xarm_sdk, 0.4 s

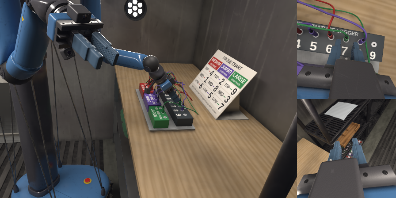R 524 -353 454, 89 -28 -37, -30 -95 0, 27. L 520 285 103, 52 37 -77, 57 -82 -1, 26. Base. Camera 752 -704 581, -32 84 -44, 91 40 10
right.set_servo_cartesian([523.5, -352.8, 453.8, 179.3, -68.5, -16.7])
right.set_gripper_position(245)
left.set_servo_cartesian([520.3, 284.9, 102.8, -179.4, -39.8, 34.5])
left.set_gripper_position(240)
base.move(0.0, 0.0, 0.0)

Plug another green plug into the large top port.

right.set_servo_cartesian([523.4, -352.8, 453.7, 179.4, -68.5, -16.7])
left.set_servo_cartesian([497.2, 292.0, 161.3, -165.4, -34.5, 17.1])
base.move(0.0, -0.1, 0.0)
